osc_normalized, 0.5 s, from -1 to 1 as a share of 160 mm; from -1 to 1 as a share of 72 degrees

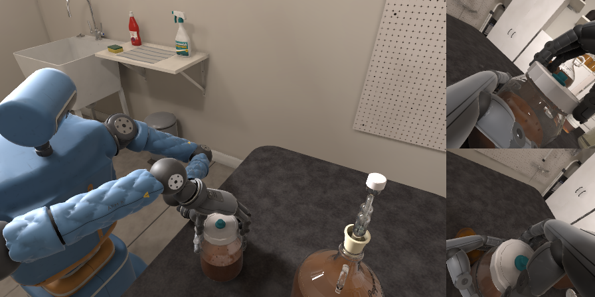R 632 112 155, 0 0 -100, 69 72 0, 85, tips 17 -5 123, 28 97 125, 6 96 125, -17 92 121. L 626 112 75, 65 -73 -18, -75 -66 -1, 96, tips 18 10 122, 30 -112 119, 6 -110 123, -18 -109 120. Camera 901 -296 722, -44 69 -57, 85 52 -2

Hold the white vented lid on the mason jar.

[0.000, -0.001, 0.000, 0.000, 0.000, 0.000, -0.42, 0.004, 0.200, -0.009, -0.006, -0.118, 0.008, 0.000, -0.076, -0.001, 0.000, 0.000, 0.000, -0.002, -0.004, 0.002, 0.000, 0.000, 0.000, -0.86, -0.010, 0.008, -0.006, 0.000, 0.000, 0.000, 0.000, 0.000, 0.000, 0.006, 0.004, 0.005]
